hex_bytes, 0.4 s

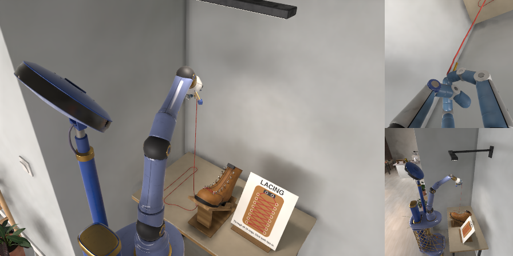R 31 711 1323, 18 66 73, -98 8 18, 11, tips 0 28 100, 8 1 132, -5 0 133. Base. Camera 2174, 1 57 82, 100 -2 0

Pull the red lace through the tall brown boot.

9E171DBFE8229F95C6FFB8007F07E3800800800800800800800800800
